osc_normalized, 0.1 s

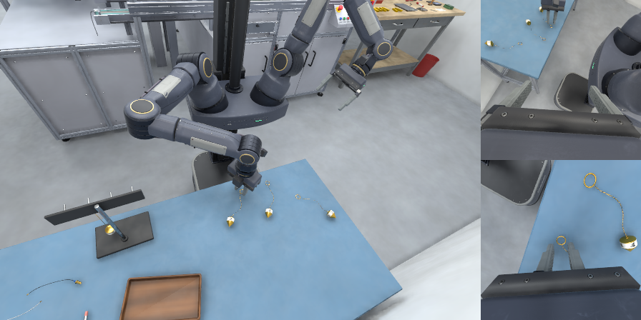R 486 -119 27, 0 0 -100, 82 57 0, 26. L 289 292 243, 13 -67 -73, -93 -34 14, 110. Camera 869 -320 724, -57 27 -77, 30 95 10

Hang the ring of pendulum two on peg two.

[0.000, 0.000, 0.000, 0.000, 0.000, 0.000, 0.54, 0.000, 0.000, 0.000, 0.000, 0.000, 0.000, -1.00]
